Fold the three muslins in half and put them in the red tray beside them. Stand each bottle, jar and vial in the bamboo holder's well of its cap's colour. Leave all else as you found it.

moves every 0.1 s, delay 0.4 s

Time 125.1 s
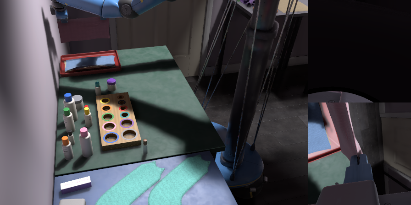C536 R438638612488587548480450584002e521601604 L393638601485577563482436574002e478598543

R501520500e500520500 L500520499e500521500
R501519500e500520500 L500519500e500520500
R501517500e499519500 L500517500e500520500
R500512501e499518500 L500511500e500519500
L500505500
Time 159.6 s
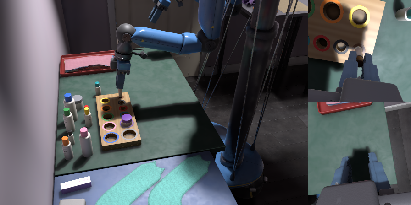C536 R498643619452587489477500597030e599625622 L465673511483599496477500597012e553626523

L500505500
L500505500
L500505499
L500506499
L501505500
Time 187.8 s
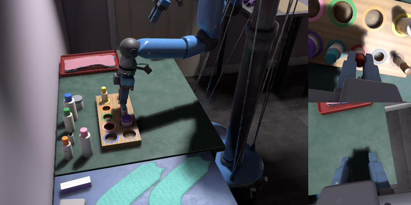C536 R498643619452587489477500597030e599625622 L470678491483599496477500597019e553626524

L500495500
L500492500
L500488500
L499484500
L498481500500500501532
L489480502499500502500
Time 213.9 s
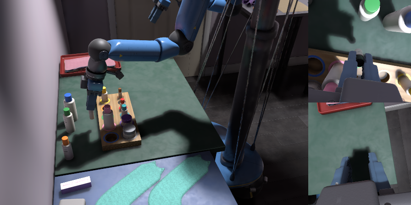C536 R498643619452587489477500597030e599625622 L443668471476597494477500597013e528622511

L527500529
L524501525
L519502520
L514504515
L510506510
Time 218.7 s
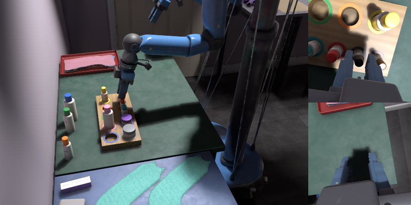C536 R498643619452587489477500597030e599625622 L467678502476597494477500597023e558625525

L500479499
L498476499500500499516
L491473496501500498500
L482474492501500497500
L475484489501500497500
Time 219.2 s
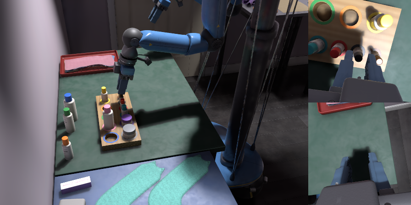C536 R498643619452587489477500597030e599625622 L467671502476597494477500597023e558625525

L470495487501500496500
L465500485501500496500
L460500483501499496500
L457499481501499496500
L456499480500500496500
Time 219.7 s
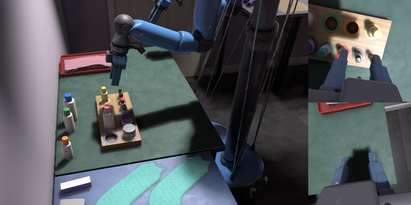C536 R498643619452587489477500597030e599625622 L460659499479598496477500597039e546625522

L456499481500500496500
L458500483501500496500
L462501484501500497500
L469502486501500498500
L481505492500500499500
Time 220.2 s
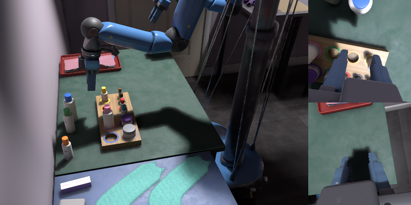C536 R498643619452587489477500597030e599625622 L438659489488599497477500597039e520620513

L493509497
L499511500
L500511500
L501512500
L501511500
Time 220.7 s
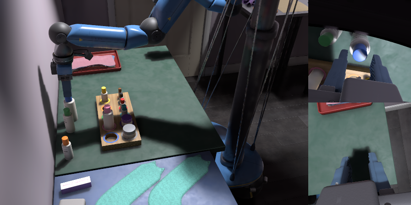C536 R498643619452587489477500597030e599625622 L420660481494600499477500597039e499608506

L500508500
L500505500
hold
hold
L500500500500500500497
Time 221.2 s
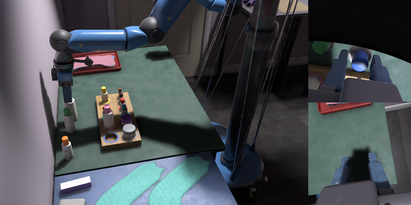C536 R498643619452587489477500597030e599625622 L420667481493600498477500597039e499609507

L500500500
hold
hold
hold
L500499500500500500497
hold
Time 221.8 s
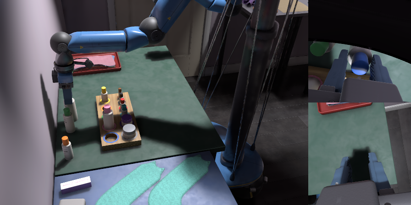C536 R498643619452587489477500597030e599625622 L419668481493600498477500597039e499609507

L500500500500500500497
hold
L500500500500500500497
hold
L500499500500500500497
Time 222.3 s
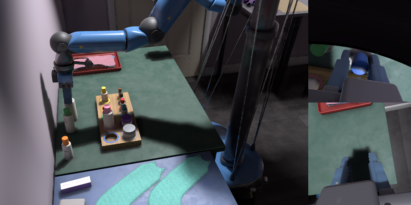C536 R498643619452587489477500597030e599625622 L419668481493600498477500597033e499609507

hold
L500499500500500500497
hold
L501499500500500500497
L501499500500500500497
L500499500500500500497
hold
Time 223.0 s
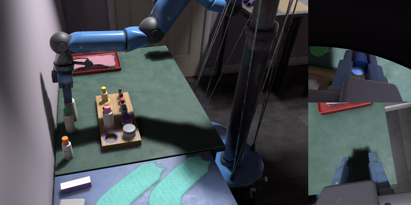C536 R498643619452587489477500597030e599625622 L419668481494600498477500597025e499608507

L500499500500500500497
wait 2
L500495500
L500491500
L500485500
L503481498
L511479493
L521481488
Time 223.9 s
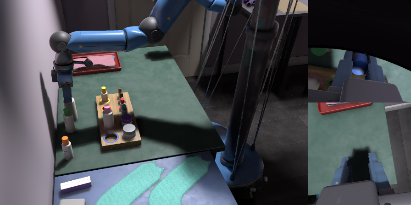C536 R498643619452587489477500597030e599625622 L419667481494600499477500597025e499608506

L532489484
L538497480
L536500475
L530499469
L524499462
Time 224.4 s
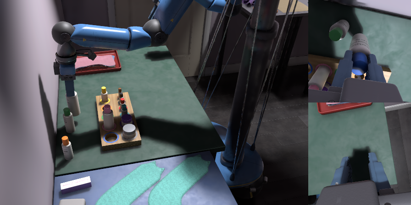C536 R498644619452587489477500597030e599625622 L425658478493600498477500597025e502610506

L521500459
L521500463
L524500471
L531499483
L534500492
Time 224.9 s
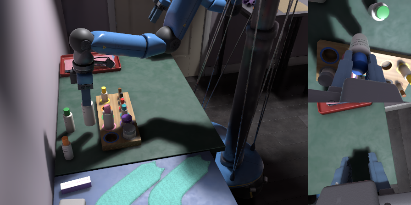C536 R498643619452587489477500597030e599625622 L442657461493600499477500597025e513615502

L528502496
L519504497
L511505498
L506505499
hold
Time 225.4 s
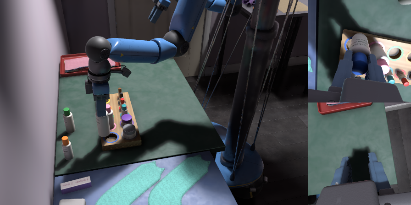C536 R498643619452587489477500597030e599625622 L458658449493600499477500597025e520617499

hold
hold
hold
hold
L499500499
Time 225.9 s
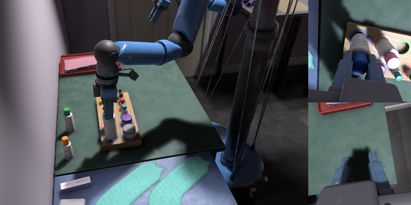C536 R498643619452587489477500597030e599625622 L462660448494600499477500597025e525619501

hold
L500501499
L501503500
L501504501
L500503501
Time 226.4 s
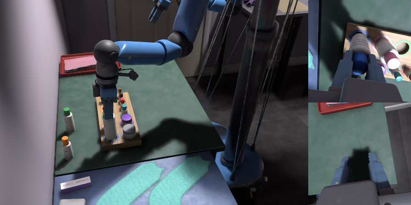C536 R498643619452587489477500597030e599625622 L462660448494600499477500597025e524619500

L500504500
L500504500
L500505500
L500505500
L501505500
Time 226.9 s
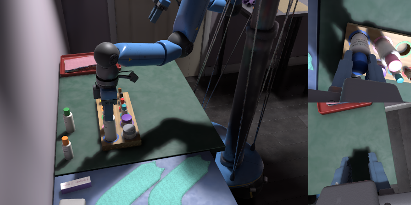C536 R498643619452587489477500597030e599625622 L462662448494600499477500597025e525619501

L500504500
L500504500
L500504500
hold
L500499500
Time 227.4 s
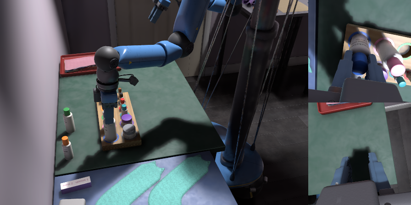C536 R498643619452587489477500597030e599625622 L462665448494600499477500597025e525619501

hold
hold
hold
hold
hold
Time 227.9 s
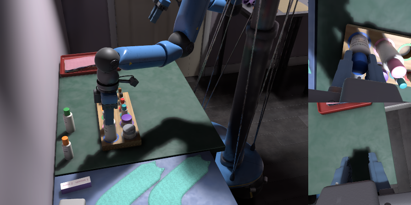C536 R498643619452587489477500597030e599625622 L462666448494600498477500597025e525619501

L501500500500500500510
hold
hold
hold
L500498500
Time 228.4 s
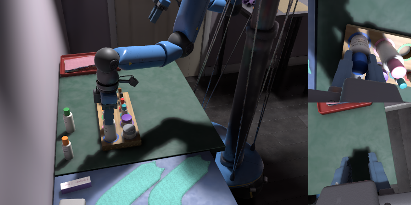C536 R498643619452587489477500597030e599625622 L462666448494600499477500597025e525619501

L500495500
L500491500
L500486500
L499483500
L497484499500500501500
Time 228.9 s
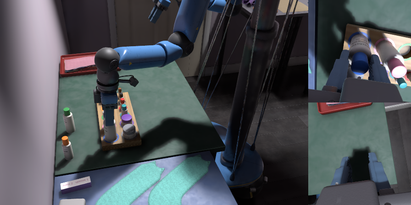C536 R498643619452587489477500597030e599625622 L462666448494600499477500597035e525619501

L491487495500500502500
L476492488499500504500
L462497481498500506500
L455499477498500507500
L453499476498500508500
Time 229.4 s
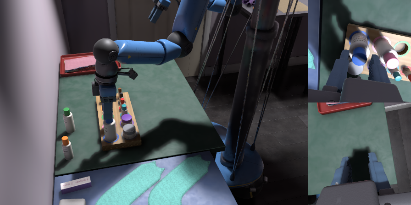C536 R498643619452587489477500597030e599625622 L461658448493600498477500597035e524619500

L456499478498500508500
L462502481498500507500
L470512485498500505500
L479521489499500503500
L489524494
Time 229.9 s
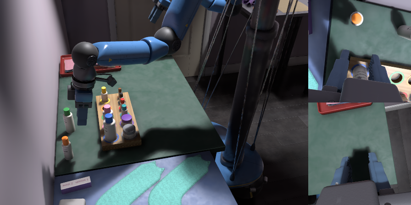C536 R498643619452587489477500597030e599625622 L439657437481598496477500597035e513611491

L496523497
L499521499
L500517500
L501513501
L501510501
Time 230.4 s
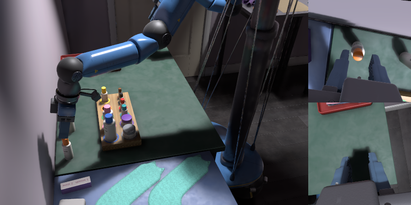C536 R498643619452587489477500597030e599625622 L427666431475597494477500597035e504603485

L500506500
L500504500
hold
hold
L500499500500500500497
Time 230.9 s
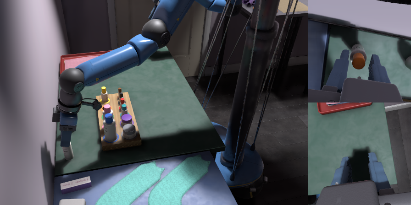C536 R498643619452587489477500597030e599625622 L427674431475597494477500597035e503602484

hold
hold
hold
L500500500500500500497
hold
L500499500500500500497
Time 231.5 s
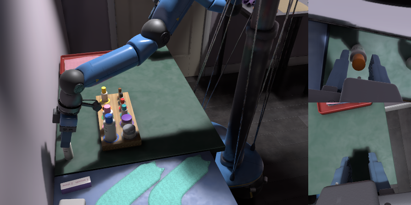C536 R498643619452587489477500597030e599625622 L427674431475597494477500597032e502602484

hold
L501500500500500500497
L501500500
L500500500500500500497
hold
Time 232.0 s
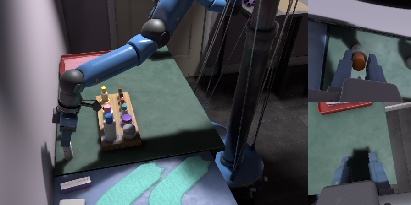C536 R498643619452587489477500597030e599625622 L427674431475597494477500597026e502602484

L500499500500500500497
hold
L500500500500500501497
hold
hold
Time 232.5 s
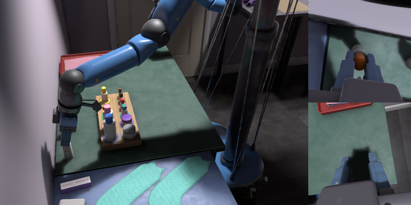C536 R498643619452587489477500597030e599625622 L427674431475597494477500597020e502602484

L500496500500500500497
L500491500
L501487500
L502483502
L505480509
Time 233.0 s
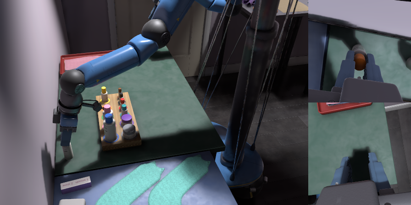C536 R498643619452587489477500597030e599625622 L427674431474597494477500597019e503602484

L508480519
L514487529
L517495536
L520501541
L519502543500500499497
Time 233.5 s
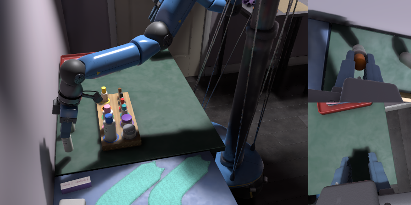C536 R498643619452587489477500597030e599625622 L428666433474596494477500597019e505605486

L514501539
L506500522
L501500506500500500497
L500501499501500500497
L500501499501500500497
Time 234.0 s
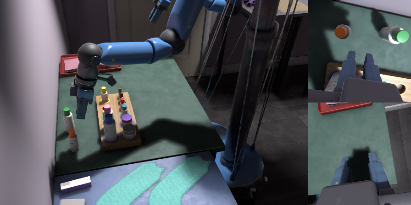C536 R498643619452587489477500597030e599625622 L438664454475597493476501597016e517617500

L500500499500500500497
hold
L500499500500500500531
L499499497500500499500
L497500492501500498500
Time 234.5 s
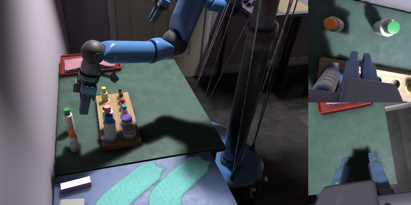C536 R498643619452587489477500597030e599625622 L439664457475597494476500597005e520618504

L494500486501500496500
L492500482501500495500
L490500480502500494500
L490501479502500494500
L491501480501500495500
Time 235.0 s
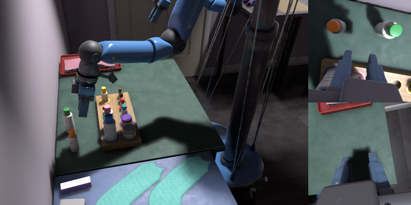C536 R498643620452587489477500597030e599625622 L438664455477597495476500597035e518617502

L492502482500500496500
L493505485500500497500
L495508489500500498500
L498510494
L499510498500500500500
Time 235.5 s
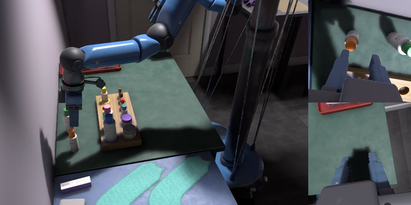C536 R498643619452587489477500597030e599625622 L433665444487599497476500597036e506609492

L500510500
L500510500
L500510500
L500509500
L500507500
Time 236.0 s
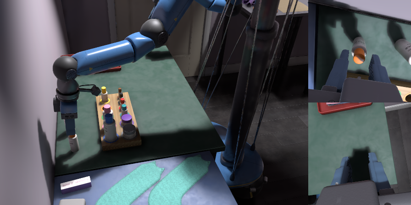C536 R498643619452587489477500597030e599625622 L431670440490599497477500597036e501603488

L500505500
hold
hold
L500499500500500500493
hold
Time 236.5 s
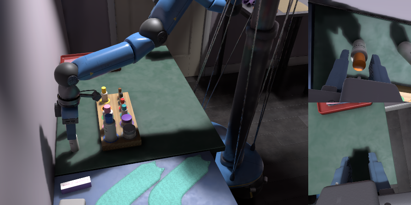C536 R498643619452587489477500597030e599625622 L431674440490599497476500597036e501602487

hold
hold
L501500501500500500493
hold
L500500500500500500493
hold
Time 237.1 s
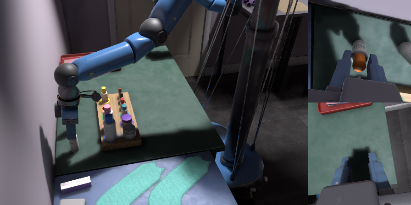C536 R498643619452587489477500597030e599625622 L430675440490599497477500597029e500602487

hold
hold
L500500500500500500493
L500500500500500500504
hold
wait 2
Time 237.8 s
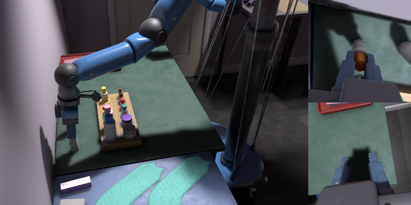C536 R498643619452587489477500597030e599625622 L431675440490599498477500597019e500602487

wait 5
L500499500
L500497500
L500495500
L500494500
L501494500
L501495500
L500497500
hold
hold
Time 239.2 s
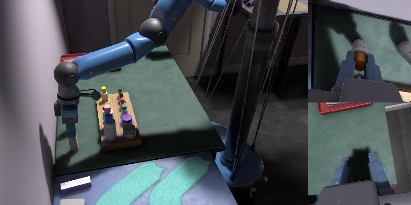C536 R498643619452587489477500597030e599625622 L430673440490599497477500597019e501602487

L501499502
L503498505
L506497508
L507496511
L509496516
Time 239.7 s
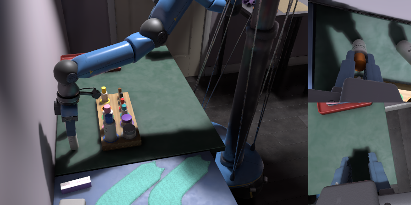C536 R498643619452587489477500597030e599625622 L431672440490599497476500597019e501603487

L510495519
L510495522
L509494524
L507494527
L506494528
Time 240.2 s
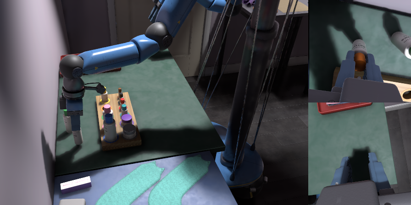C536 R498643619452587489477500597030e599625622 L434670446490599497476500597019e505608492

L505493529
L504493530
L504495529
L506496528
L509497527
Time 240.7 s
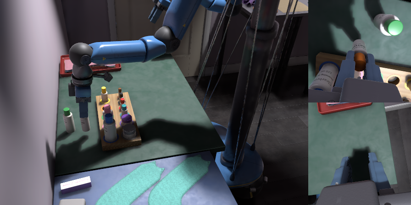C536 R498643619452587489477500597030e599625622 L439667460490599497477500597019e513615501

L511498527
L512498526
L513498525
L513499522
L512500518
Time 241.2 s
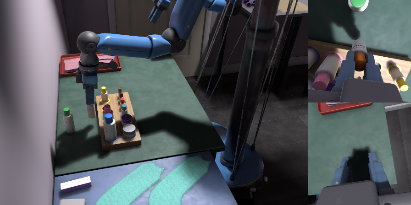C536 R498643619452587489477500597030e599625622 L442665476490599497476500597019e519619509

L510502514
L509504511
L508504508
L506503506
L504502504
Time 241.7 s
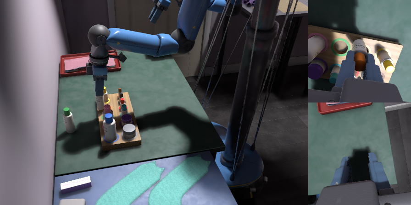C536 R498643619452587489477500597030e599625622 L449664488490599497477500597019e528623515

L503502502
hold
hold
hold
hold
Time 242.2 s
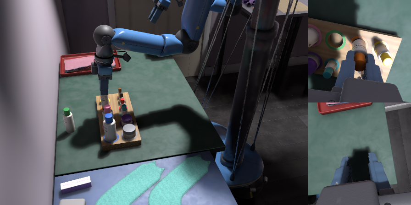C536 R498643619452587489477500597030e599625622 L452666491490599497477500597019e532624517

L501500500
L501501500
L500502500
L500503500
L500504500
L500505500
L500505500
L500505500
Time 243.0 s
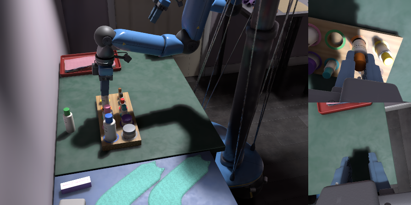C536 R498643619452587489477500597030e599625622 L453667491490599497476500597019e533624517

L501505500
L501505500
L500505500
L500505500
L500505500
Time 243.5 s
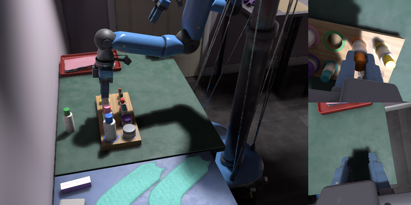C536 R498643619452587489477500597030e599625622 L452670491490599497477500597019e533624517

L500504500
L500499500
hold
hold
hold
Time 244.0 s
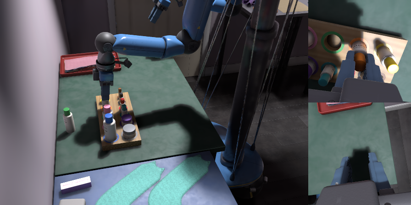C536 R498643619452587489477500597030e599625622 L453673491490599497477500597019e534624517

hold
hold
L500500500500500500511
hold
hold
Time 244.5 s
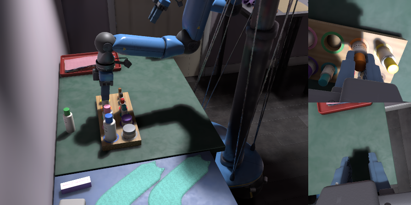C536 R498643619452587489477500597030e599625622 L453673491490599497477500597019e534624517

hold
hold
hold
L501499500
L500496500
